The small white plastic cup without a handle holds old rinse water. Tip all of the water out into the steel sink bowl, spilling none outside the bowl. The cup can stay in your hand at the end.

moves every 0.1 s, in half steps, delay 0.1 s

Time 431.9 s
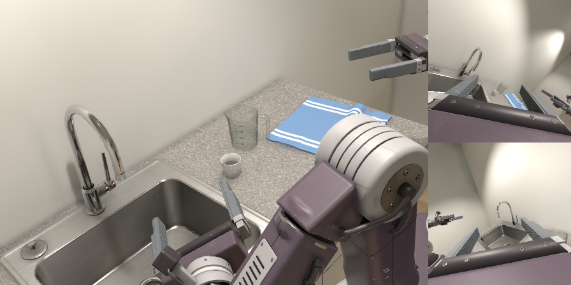C534 R568624498401507486486506599110e617590455 L478625395482507598590462520110e533579351

hold
R486508504500502496500
R466522511500506490495
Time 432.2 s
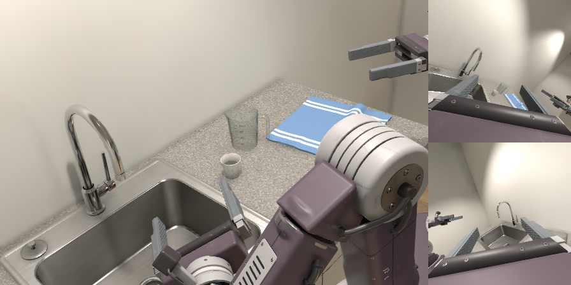C534 R567624499401508486487506599110e616589455 L479625395482507598590462520110e533579351

R445538518498510484500 L498500498
R429552524499514480489
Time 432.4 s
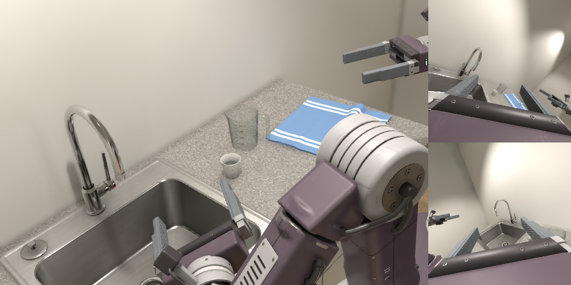C534 R564627500401511488489507599110e615589455 L479625395482507598590462520110e533579351

R421562528499516478500
R419570528499518474495
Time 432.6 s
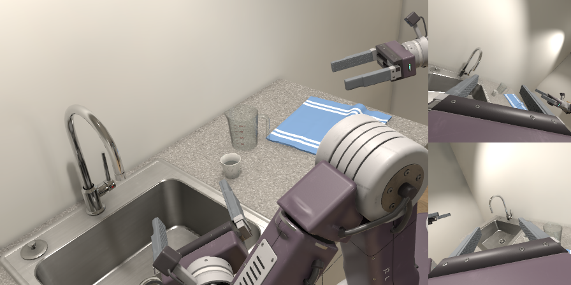C534 R554635503402520494496509600099e610588454 L478625395482507598590462520110e533579351

R421574530499520472500
R423576528499520472495
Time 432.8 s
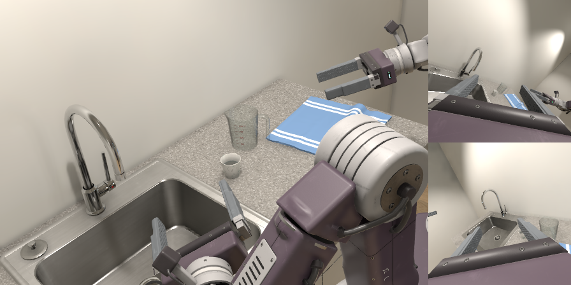C534 R545643507405530500503509599094e606587454 L478625395482507598590462520110e533579351

R425578528499520474500
R427580528499520474500
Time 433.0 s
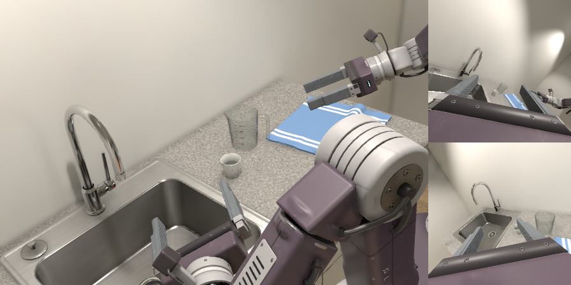C534 R537651510408538506511510599089e602588454 L478625395482507598590462520110e533579351

R427582528499520472500
R429584526499520472500
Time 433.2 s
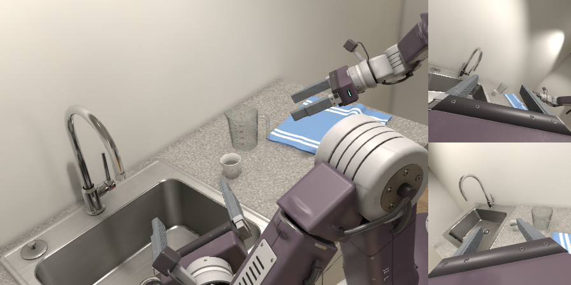C534 R529659513412547512518509598089e597589455 L478625395482507598590462520110e533579351

R431584526499520472500
R433584526499518474500
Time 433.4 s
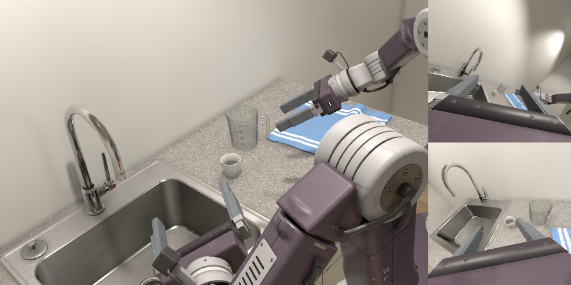C534 R522668516418555517525508596089e592591457 L478625395481507598590462520110e533579351

R433584526499518474500
R435584528499520474500
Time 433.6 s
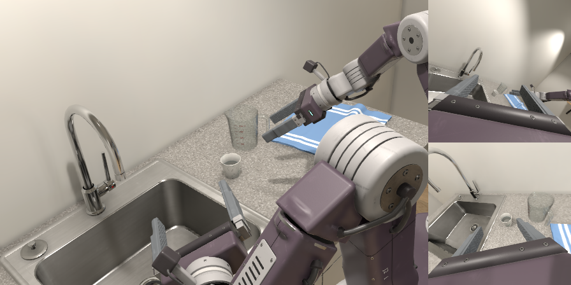C534 R514678518425563521531506595089e586594460 L478625395481507598590462520110e533579351

R441578526499518476500
R449568522501516478500
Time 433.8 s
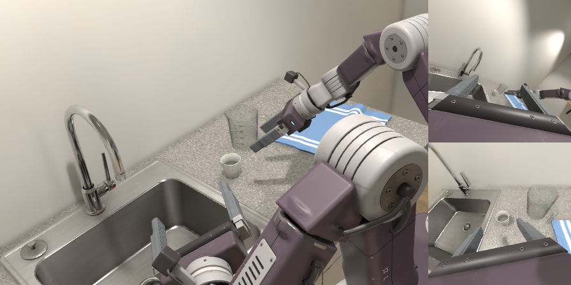C534 R509684521431568524536505593089e582596461 L478625395481507598590462520110e533579351

R461550519500514484500 L502498500
R474534513500510490500
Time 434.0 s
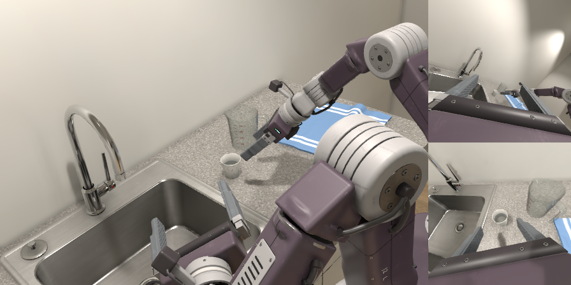C534 R503692523438574527542502591089e574602464 L478625395482507598590462520110e533579351

R488520508502506494500
hold
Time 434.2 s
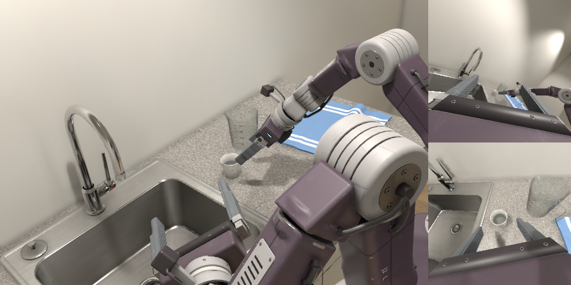C534 R502695524441575529544500590089e572604464 L478625395482507598590462520110e533579351

R500498500
R500496500500500500500
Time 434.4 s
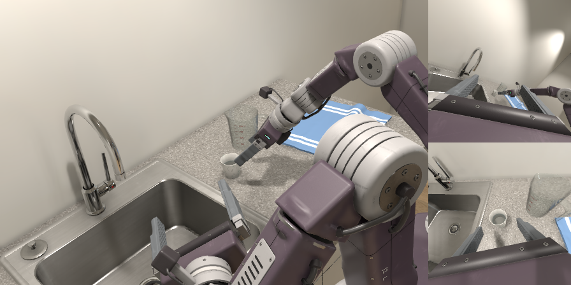C534 R502695524441575529545500590089e571604464 L478625395482507598590462520110e533579351

hold
hold
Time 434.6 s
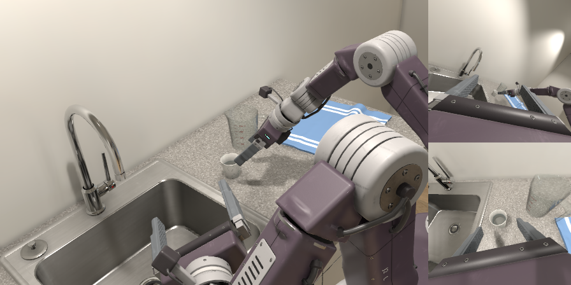C534 R501695525441575529545500590089e571605464 L478625395482507598590462520110e533579351

hold
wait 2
R504498498
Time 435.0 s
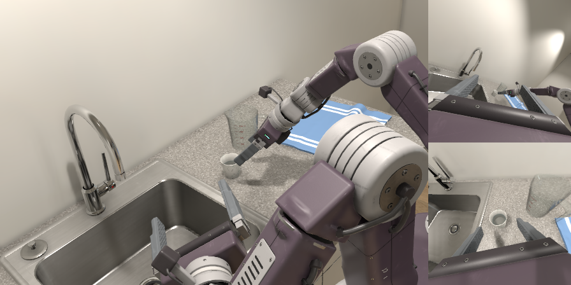C534 R501695525441575529545500590089e571605464 L478625395482507598590462520110e533579351

hold
R504498498
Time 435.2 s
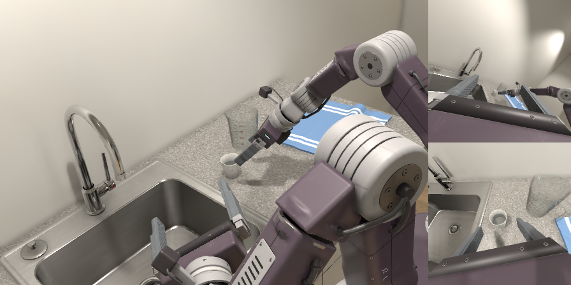C534 R502695524441575529544500590089e571604464 L478625395482507598590462520110e533579351

R502498498
hold
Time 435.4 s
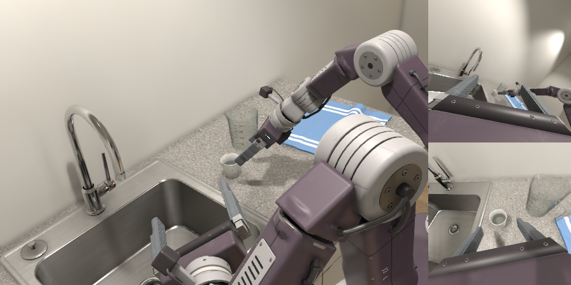C534 R502695524441575529545500590089e571604464 L478625395482507598590462520110e533579351

R498502500
R486518504
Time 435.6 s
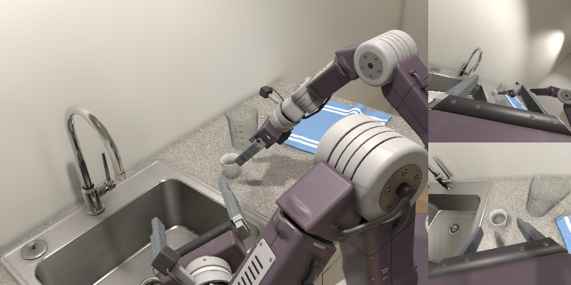C534 R502695524441575529545500590089e571604464 L478625395482507598590462520110e533579351

R472536507
R462550515
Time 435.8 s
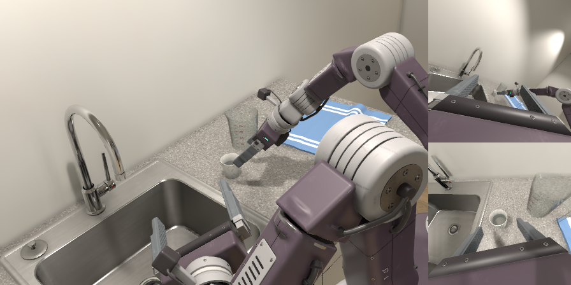C534 R499699525441575529544500590089e569608466 L478625395482507598590462520110e533579351

R457554519
R461548519500500500500
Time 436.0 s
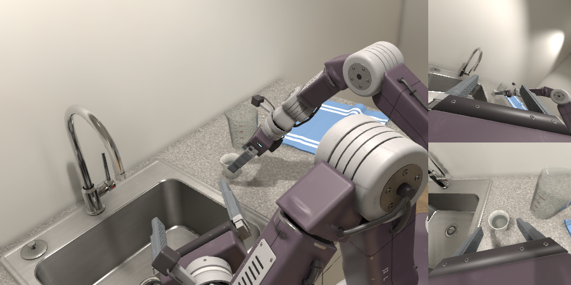C534 R494705527441576529544500590089e565614468 L478625395482507598590462520110e533579351

R470538515
R480524509
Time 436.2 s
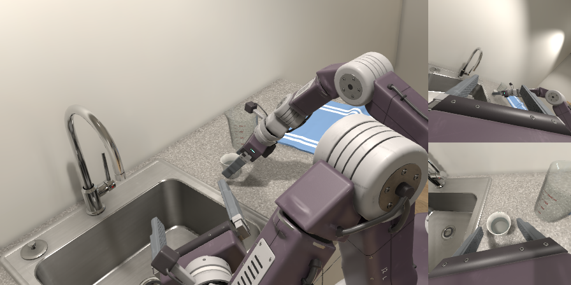C534 R491709529442576529544500590089e563620470 L478625395482507598590462520110e533579351

R488512506
hold
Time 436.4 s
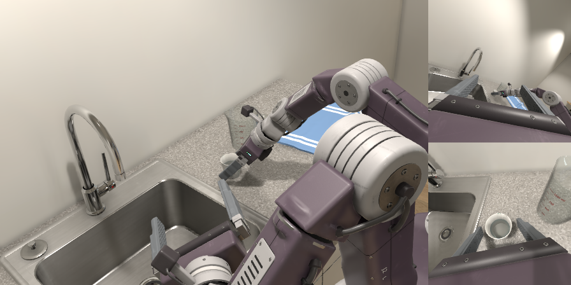C534 R489711530442576529544500590089e562621470 L478625395482507598590462520110e533579351

hold
hold
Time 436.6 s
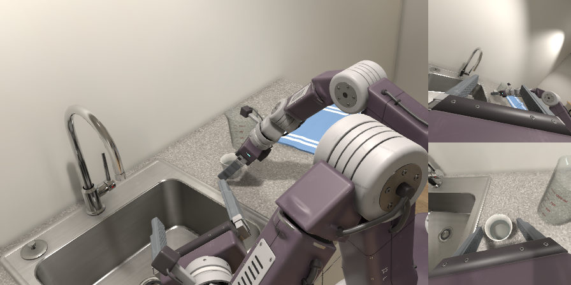C534 R489711530441576529544500590089e562622470 L478625395482507598590462520110e533579351

R500498500500500500462
hold
R502498498
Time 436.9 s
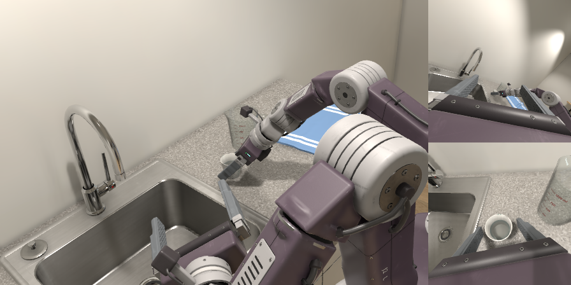C534 R489711530442576529544500590089e562622470 L478625395482507598590462520110e533579351

hold
hold
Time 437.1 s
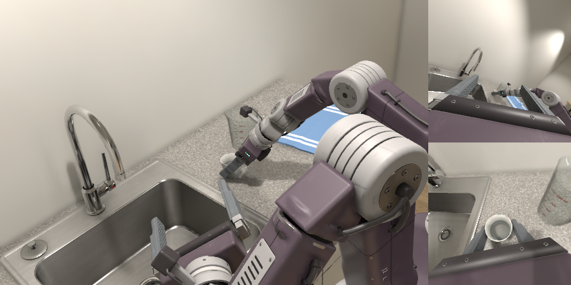C534 R489711530442576529544500590055e562622470 L478625395482507598590462520110e533579351

hold
hold
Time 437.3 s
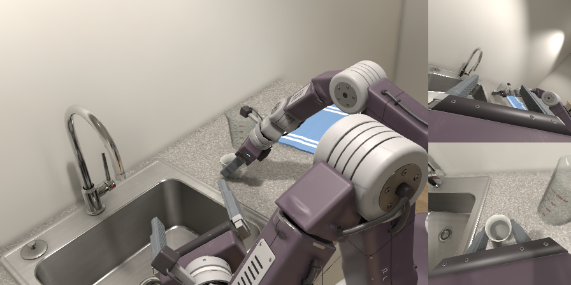C534 R489711530442576529544500590054e562622470 L478625395482507598590462520110e533579351

R502498500500500500496
hold
